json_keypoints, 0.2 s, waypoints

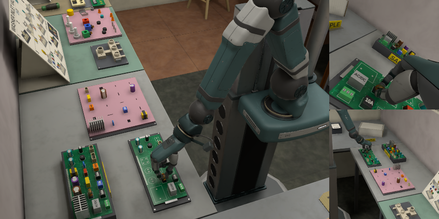R 145 -452 35, 15 -8 -99, -4 -100 8, 0, tips 16 39 124, 16 55 125, 7 44 66. Base. Camera 777 -657 909, -70 23 -67, 32 95 0
{"arm": {"points": [127.1, -441.9, 152.9, 145.4, -442.0, 33.9, 144.5, -461.9, 35.5], "thumb": [15.5, 39.0, 124.1], "index": [16.4, 55.0, 125.0], "middle": [6.8, 44.2, 65.8]}, "base": [0.0, 0.0, 0.000]}

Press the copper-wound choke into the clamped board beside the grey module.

{"arm": {"points": [127.2, -442.0, 152.0, 145.6, -442.0, 33.0, 144.7, -461.9, 34.5], "thumb": [17.0, 48.0, 121.0], "index": [17.8, 47.1, 122.2], "middle": [6.8, 44.2, 63.8]}, "base": [0.2, 0.0, 0.000]}
